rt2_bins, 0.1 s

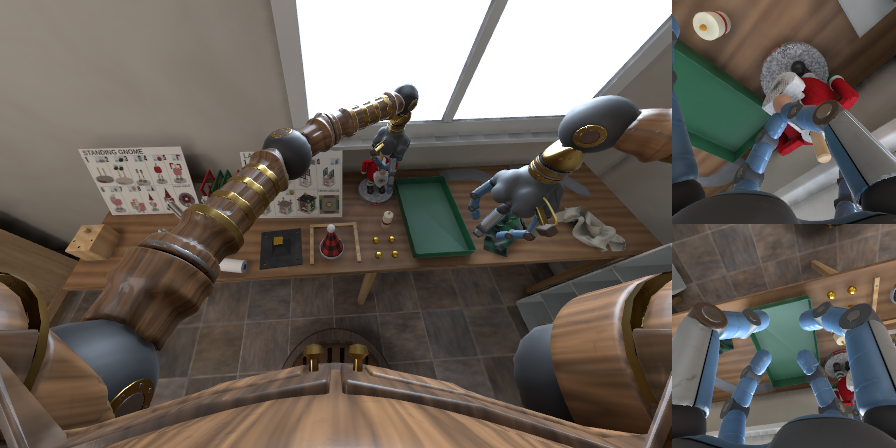R 423 -405 376, 0 1 -100, 82 57 0, 54, tips 0 -36 179, 37 0 179, 0 37 179, -37 0 179. L 802 -202 229, 7 2 -100, -2 100 2, 0, tips 0 8 178, 130 0 169, 0 -8 178, -131 0 169. Base. Head 0 57. Camera 107 -5 869, 54 0 -84, 0 -100 0

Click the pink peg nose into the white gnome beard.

0 128 128 128 128 128 128 185 128 128 128 128 128 128 128 128 128 128 128 128 128 128 124 128 128 128 255 128 129 128 128 128 128 128 128 128 128 128 128 128 128 128 128 128
